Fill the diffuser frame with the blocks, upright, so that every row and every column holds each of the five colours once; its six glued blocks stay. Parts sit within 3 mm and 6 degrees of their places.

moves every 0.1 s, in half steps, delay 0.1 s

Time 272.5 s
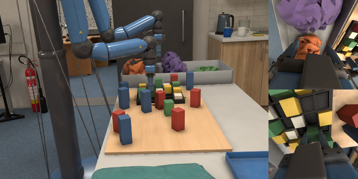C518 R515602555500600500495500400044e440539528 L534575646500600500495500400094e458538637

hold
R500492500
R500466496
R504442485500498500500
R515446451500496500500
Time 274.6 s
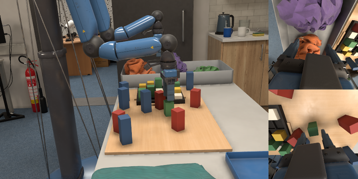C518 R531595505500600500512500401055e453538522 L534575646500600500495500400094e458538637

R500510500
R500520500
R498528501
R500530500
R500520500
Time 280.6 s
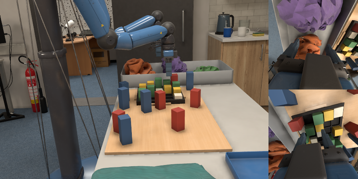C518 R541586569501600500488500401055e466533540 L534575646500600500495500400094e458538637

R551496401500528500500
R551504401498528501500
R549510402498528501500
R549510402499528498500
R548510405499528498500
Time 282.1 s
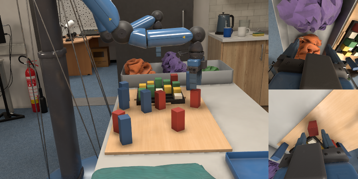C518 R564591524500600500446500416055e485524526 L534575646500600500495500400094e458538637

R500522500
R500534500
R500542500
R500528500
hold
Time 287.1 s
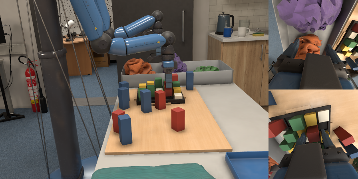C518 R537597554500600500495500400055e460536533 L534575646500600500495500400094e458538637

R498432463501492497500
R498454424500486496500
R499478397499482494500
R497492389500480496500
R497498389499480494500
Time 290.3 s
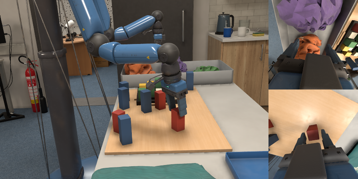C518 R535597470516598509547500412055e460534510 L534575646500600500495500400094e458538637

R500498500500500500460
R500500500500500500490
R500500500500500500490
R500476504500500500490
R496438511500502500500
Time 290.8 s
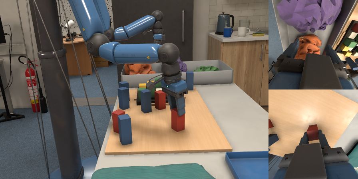C518 R535596470515598509547500412037e460534510 L534575646500600500495500400094e458538637

R491416528500506500500
R484416556500512500500
R479430578501516502500
R474446591501518502500
R471460599500520500500
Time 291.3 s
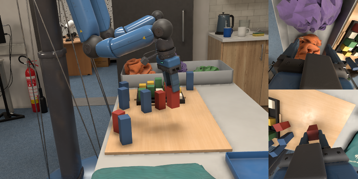C518 R531576484516598506538500408037e454537516 L534575646500600500495500400094e458538637

R470470602502522499500
R471478604503522501500
R469484605501522502500
R468488607501522502500
R470492607502522499500
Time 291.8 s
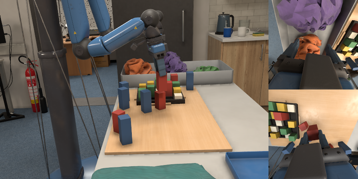C518 R523569512517599502518499402037e441539525 L534575646500600500495500400094e458538637

R470496607502522499500
R470502607503522501500
R472516597503520501500
R478534576502516499500
R485538549502510499500
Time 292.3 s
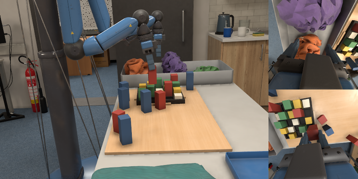C518 R516569538518598499499499400037e432539526 L534575646500600500495500400094e458538637

R494526520
R497514503
hold
R500502500
hold
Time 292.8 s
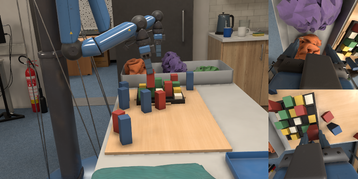C518 R514576544518598499495500400037e429539525 L534575646500600500495500400094e458538637

hold
R498528501
R499558498
R499568498500500500500
R500564500
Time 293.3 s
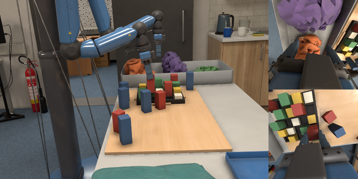C518 R514584544518598499495500400037e428539525 L534575646500600500495500400094e458538637

R498550501
R498536501
R500518500
hold
hold
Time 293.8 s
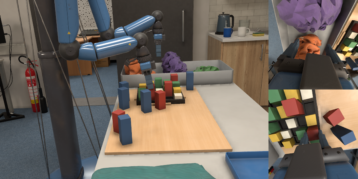C518 R514595544518598499495500400037e426539525 L534575646500600500495500400094e458538637

R500500500500500500518
hold
hold
hold
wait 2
R500478496
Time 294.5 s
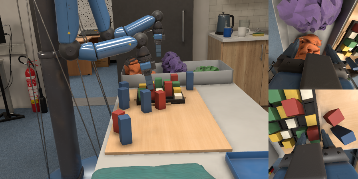C518 R514595544518598499495500400055e426539525 L534575646500600500495500400094e458538637

R500442487500502500500
R499434461501510502500
R500456423500518504500
R497480398501522506500
R490496388502526508500
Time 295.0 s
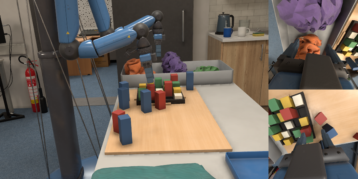C518 R514583532516599498486500401055e427539526 L534575646500600500495500400094e458538637

R479504388500528509500
R471508390499528507500
R460510395501526506500
R449512400501526506500
R441512406502528508500
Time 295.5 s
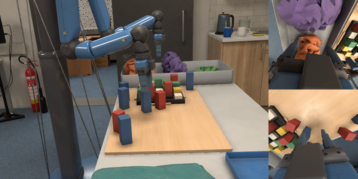C518 R507584502509600498461501408055e427539529 L535575646500600500495500400094e458538637

R434512409502528508500
R426512416501528506500
R418514423501526506500
R419512434503524505500
R425508447503520505500
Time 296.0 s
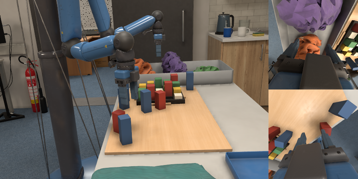C518 R487588479503600499439501421055e427539533 L534575646500600500495500400094e458538637

R446510464500514504500
R475516483
R494514496499502503500
hold
hold
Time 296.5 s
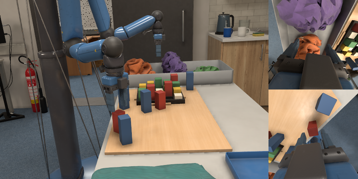C518 R478591472500600500433500426055e428539535 L534575646500600500495500400094e458538637

hold
R498510501
R498524501
R500536500
R500542500
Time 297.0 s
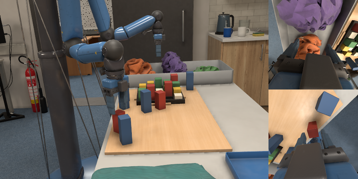C518 R477594473500600500433500426055e428539535 L534575646500600500495500400094e458538637

R500528500
hold
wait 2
R500500500500500500460
R500500500500500500460
R500500500500500500460
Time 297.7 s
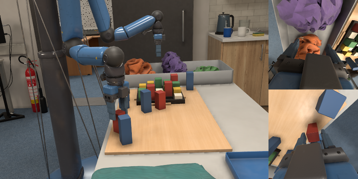C518 R478599473500600500433500426055e428539535 L534575646500600500495500400094e458538637

hold
R500500500500500500460
R500500500500500500490
R500492500500500500490
R503458503500498500490
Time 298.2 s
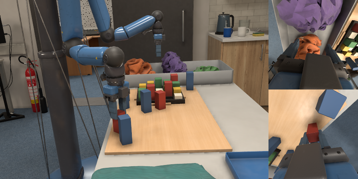C518 R478599473500600500433500426037e428539535 L534575646500600500495500400094e458538637

R510420511
R524408528500494500500
R539416546502488499500
R549432563502484499500
R558448577498482496500
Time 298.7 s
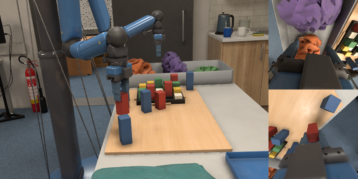C518 R483580479500600499437500423037e427539534 L534575646500600500495500400094e458538637

R560462587497480495500
R556474593498480492500
R552484597501478493500
R547490602502478495500
R540496605503478497500
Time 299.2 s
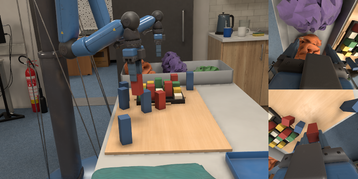C518 R498571503505600497452500412037e425539530 L534575646500600500495500400094e458538637

R532500607504478498500
R525502610504478498500
R518502611504478498500
R510504612503476503500
R504508613503478505500
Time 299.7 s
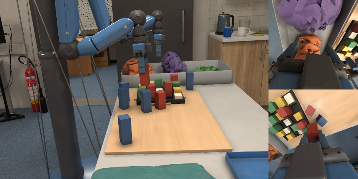C518 R506570532507600500472502404037e427539526 L535575646500600500495500400094e458538637

R497510612502478504500
R491512610502478504500
R488520594501482506500
R488526574499488507500
R493524541498492505500
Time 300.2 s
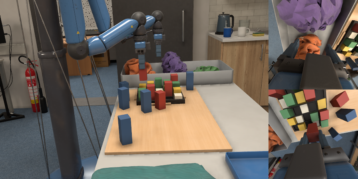C518 R505574561503600500491501400037e436539527 L534575646500600500495500400094e458538637

R497518512
R498510501503500501500
hold
hold
hold
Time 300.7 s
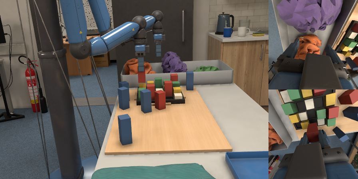C518 R504578567500600500495500400037e437539528 L534575646500600500495500400094e458538637

R502528499
R502558499
R500570500
R500566500
R499552498
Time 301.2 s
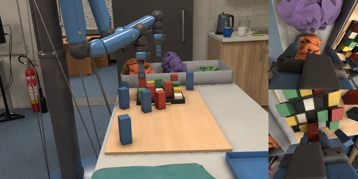C518 R504588567500600500495500400037e436539527 L534575646500600500495500400094e458538637

R499534498
R498518501
hold
hold
R500500500
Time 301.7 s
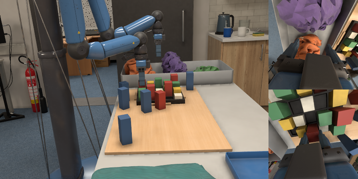C518 R504597567500600500495500400037e435539527 L534575646500600500495500400094e458538637

R500500500500500500518
hold
hold
hold
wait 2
R500492500
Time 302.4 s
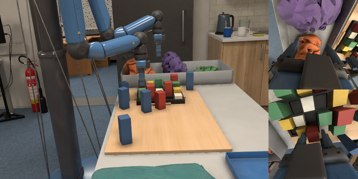C518 R504597567500600500495500400055e435539527 L534575646500600500495500400094e458538637

R502460495500498500500
R508430483500494500500
R522442452500482500500
R537470419500470500500
R542494401498464501500
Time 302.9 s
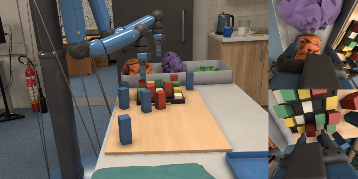C518 R507586561500600500502500400055e435539527 L534575646500600500495500400094e458538637

R545506398498464501500
R545512398498464501500
R544514400498464501500
R539512413498468501500
R532510430499474498500
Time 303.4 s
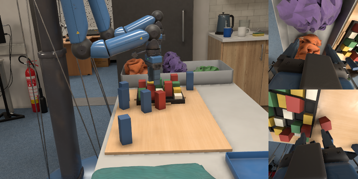C518 R519587534499600501535501406055e440539527 L534575646500600500495500400094e458538637

R516514459499484498500
R505516487
hold
hold
hold
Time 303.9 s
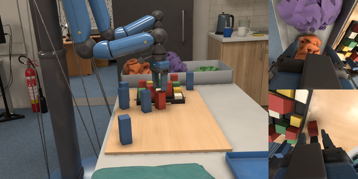C518 R523590524500600501547501412055e444539526 L534575646500600500495500400094e458538637

R500512500
R500524500
R500530500
R500530500
R500518500
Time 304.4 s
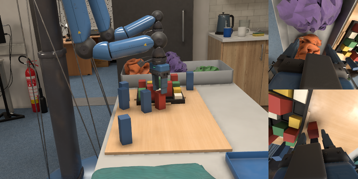C518 R523595524500600500547500412055e443539526 L534575646500600500495500400094e458538637

hold
hold
R500500500500500500460
R500500500500500500460
R500498500500500500460
hold
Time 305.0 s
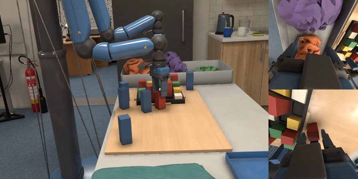C518 R523597524500600500547500412052e443539526 L534575646500600500495500400094e458538637

R500500500500500500460
R500500500500500500490
R500494500500500500490
R500464500500500500490
R500430504499502498500
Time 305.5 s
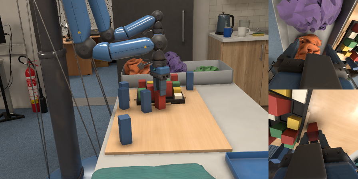C518 R523596524500600500547500412037e444539526 L534575646500600500495500400094e458538637

R501408513498504496500
R503400525500506496500
R505406548502514490500
R509422571503520488500
R509452591505526491500
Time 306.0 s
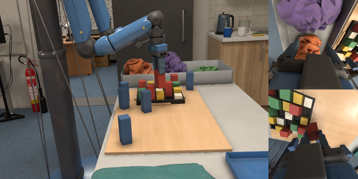C518 R524571533507600500539497408037e445539527 L534575646500600500495500400094e458538637

R509480604507530497500
R508504609506532504500
R507518609502532510500
R506524608500532513500
R506526603499530512500
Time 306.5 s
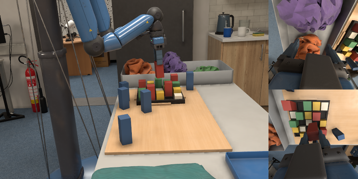C518 R526569561505600500511500401037e452538533 L534575646500600500495500400094e458538637

R504524580501524506500
R501520550501516502500
R499518522
R501514506
R500508500
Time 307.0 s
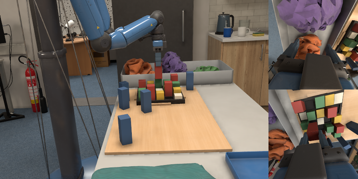C518 R527575577500600499495499400037e459535540 L534575646500600500495500400094e458538637

hold
hold
hold
R498528501
R498558501
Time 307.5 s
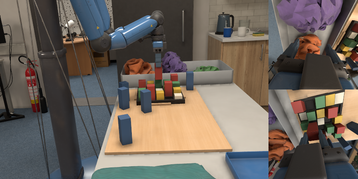C518 R527577577500600500495500400037e458535540 L535575646500600500495500400094e458538637

R499568498
R499566498
R500552500
R500536500
R500518500
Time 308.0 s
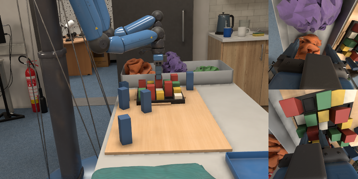C518 R527594577500600499495499400037e457536539 L535575646500600500495500400094e458538637

hold
hold
hold
R500502500500500500518
hold
hold
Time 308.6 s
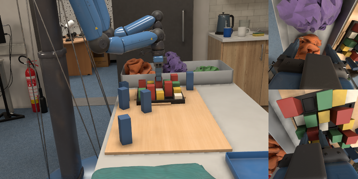C518 R527595577500600500495500400037e457536539 L534575646500600500495500400094e458538637

hold
R501494502
R512468503502502499500
R529442506501502497500
R561446513499504494500
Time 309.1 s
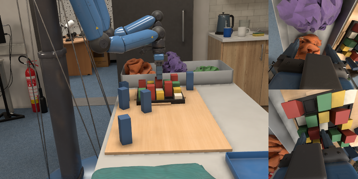C518 R529591577501600500494500400055e458536539 L534575646500600500495500400094e458538637

R593464519499506489500
R608482523499506487500
R610492524499506487500
R612496523499506487500
R607498521499506487500
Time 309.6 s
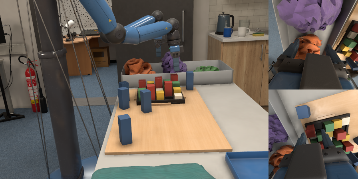C518 R556584583510599499489500401055e475527547 L535575646500600500495500400094e458538637

R578498517499506489500
R549500510500504491500
R522508505
R505512502
R500510500
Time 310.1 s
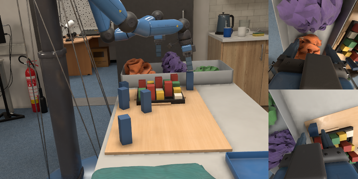C518 R572585586517599498485500401055e490516553 L535575646500600500495500400094e458538637

hold
hold
hold
R498510501
R498520501
R500528500
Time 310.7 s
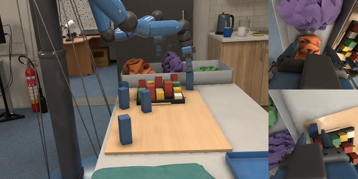C518 R572587586517598498486500401055e490515553 L534575646500600500495500400094e458538637

R500530500
R500520500
hold
hold
hold
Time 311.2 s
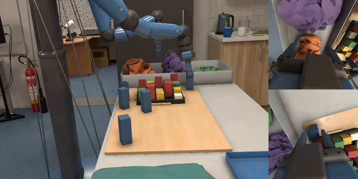C518 R572593586517598498486500401055e492514554 L535575646500600500495500400094e458538637

R498498501500500500460
R500498500500500500460
R500500500500500500460
hold
R500500500500500500460
R500500500500500500490
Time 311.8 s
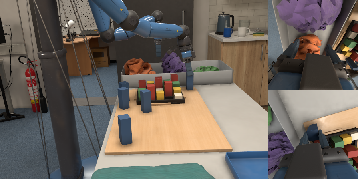C518 R572593586517598498486500401037e492514554 L534575646500600500495500400094e458538637

R500494496500500500490
R500462476500500500490
R499430454500498500500
R493428428
R485440410498496501500
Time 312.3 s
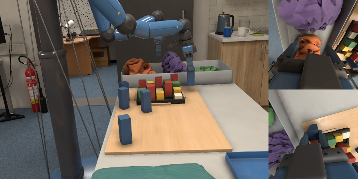C518 R572582579517598498487501401037e488518550 L535575646500600500495500400094e458538637

R473450404498496501500
R462454405500496500500
R447456414500496500500
R432458424498496501500
R418464437498494501500
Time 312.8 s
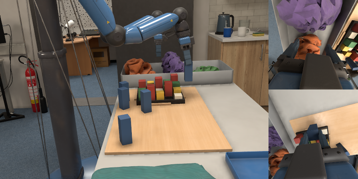C518 R561569554518598499490501400037e476529537 L535575646500600500495500400094e458538637

R408472448
R403488461499496503500
R410504471499496503500
R444512484
R480514496
